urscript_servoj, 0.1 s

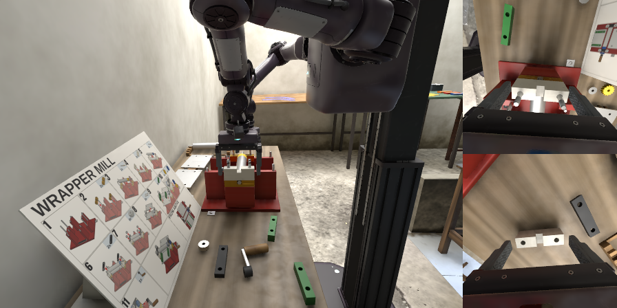R joints 90 74 -123 119 -61 -15 76, 334 -317 54, 0 0 -100, 82 -57 0, 105. L joints 104 23 -119 121 -63 -1 94, 350 69 135, 0 -1 -100, 100 0 0, 105. Torso joints 747. Base. Camera 306 763 440, 9 -94 -34, -100 -8 -4
servoj([1.5793, 1.2861, -2.1515, 2.0826, -1.0585, -0.2681, 1.3299]) # right
rq_move(12) # right
servoj([1.8197, 0.4070, -2.0797, 2.1127, -1.0986, -0.0100, 1.6472]) # left
rq_move(12) # left
set_torso([0.747])
set_base([0.000, 0.000, 0.0000])

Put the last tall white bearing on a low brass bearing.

servoj([1.5293, 1.2586, -2.1631, 2.0443, -0.9979, -0.2869, 1.3089]) # right
set_base([0.000, 0.000, 0.0003])
